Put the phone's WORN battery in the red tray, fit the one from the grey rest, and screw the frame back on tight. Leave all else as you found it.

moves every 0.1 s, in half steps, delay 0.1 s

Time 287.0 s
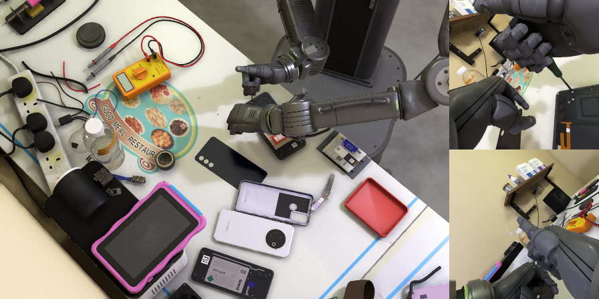C567 R506813411466491406407488535000t558578567i519536550m504535543r490535539l476532544e525818516 L502836406480598507592521468006t513474605i513447605m505463562r492466555l482467550e602781404

R514504503498460501500e431494531
R514504503498456501500e418490532
R515504505498454501500
R515504505497452499500
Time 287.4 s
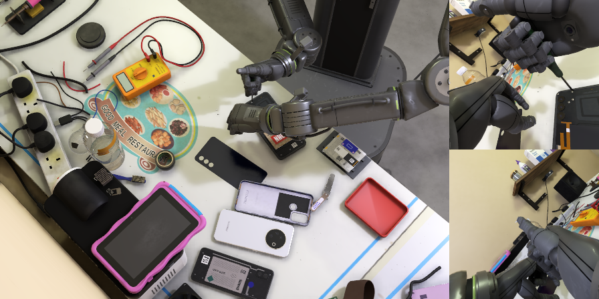C567 R509814411488491401401488513000t558578567i519536550m504535543r490535539l476532544e513816521 L502836406480598507592521468006t513474605i513447605m505463562r492466555l482467550e602781404

R518504506498452501500
R516504508498450501500
R516504508498450501500
R515504509497450499500
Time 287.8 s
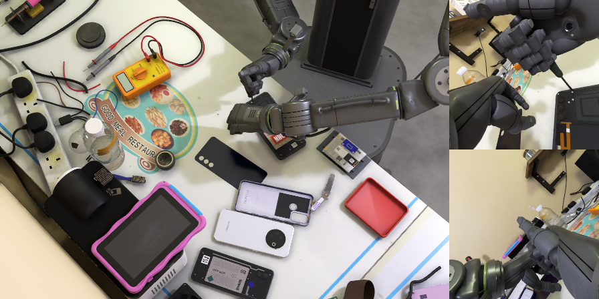C567 R512814412516491402402488485000t558578567i519536550m504535543r490535539l476532544e500812526 L502836406480598507592521468006t513474605i513447605m505463562r492466555l482467550e602781404

R513504510497452499500
R514504512497452499500
R514504512498452501500
R512504512498450501500
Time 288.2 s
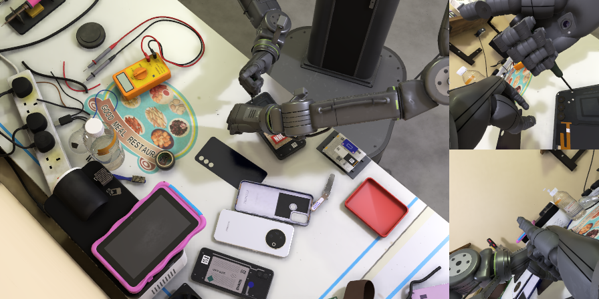C567 R516814413543491410410489458000t558578567i519536550m504535543r490535539l476532544e486807527 L502836407480598507592521468006t513474605i513447605m505463562r492466555l482467550e602781404

R512504512499450498500
R511504515499450498500
R511504515497450499500
R509504516497450499500l500501498
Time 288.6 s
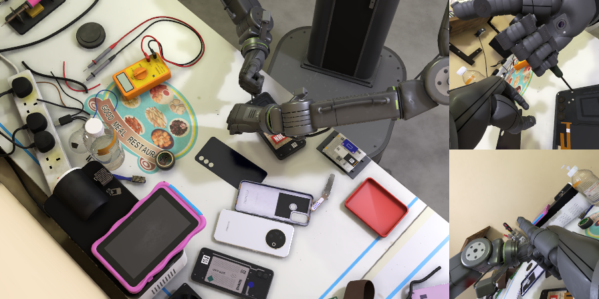C567 R519813416566491426425489434000t558578567i519536550m504535543r490535539l476532544e472799524 L502836407480598507592521468006t513474605i513447605m505463562r492466555l482467550e602781404

R507504517498450501500
R505504517500452500500
R505504517500452500500
R503504518499450498500
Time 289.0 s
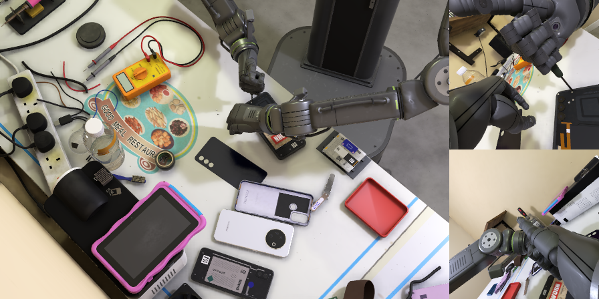C567 R521813419585491447447489416000t558578567i519536550m504535543r490535539l476532544e461789517 L502836406480598507592521468006t513474605i513447605m505463562r492466555l482467550e602781404

R503504518499450498500
R501504519500450500500
R500504520500450500500
R499504518500450500500
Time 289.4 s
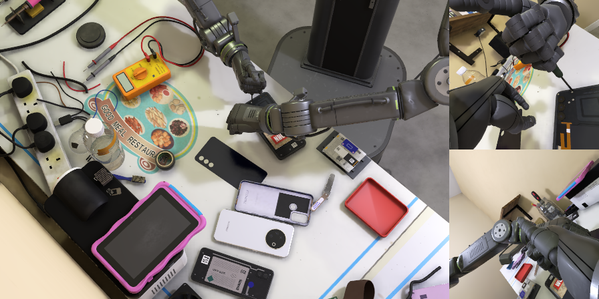C567 R522813423596491473472489405000t558578567i519536550m504535543r490535539l477532544e454782508 L502836407480598507592521468006t513474605i513447605m505463562r492466555l482467550e602781404

R497504519500450500500
R497504519500450500500
R496504517500450500500
R494504518500450500500
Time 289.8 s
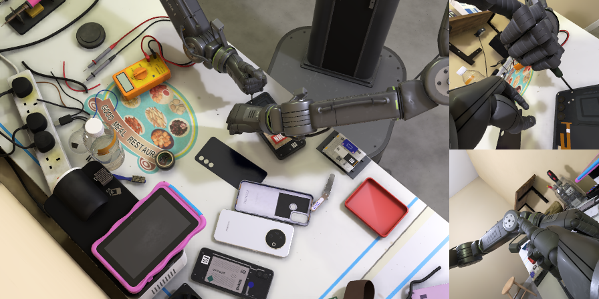C567 R522813426600491502500488401000t558578567i519536550m504535543r490535539l477532544e452778500 L502836407480598507592521468006t513474605i513447605m505463562r492466555l482467550e602781404

R494504516502452499500
R493504514502456499500
R494504511500464500500
R495504509500476500500
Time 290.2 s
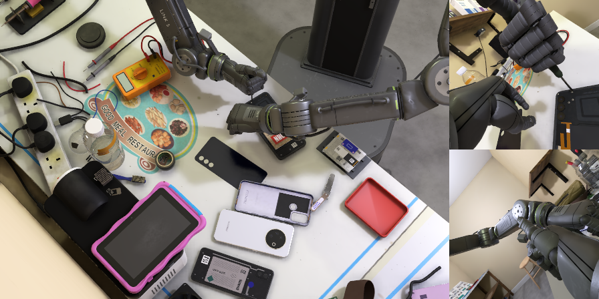C567 R521813430596491528527489404000t558578567i519536550m504535543r490535539l477532544e452777493 L502836406480598507592521468006t513474605i513447605m505463562r492466555l482467550e602781404

hold
hold
hold
R500500500
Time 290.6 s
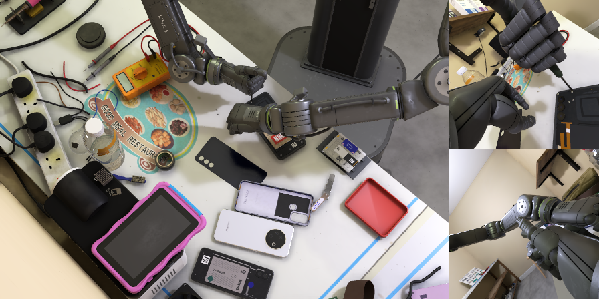C567 R520813431593491535534488407000t558578567i519536550m504535543r490535539l477532544e452777491 L502836407480598507592521468006t513474605i513447605m505463562r492466555l482467550e602781404

R501496502
R501492502
R503488501
R503488501
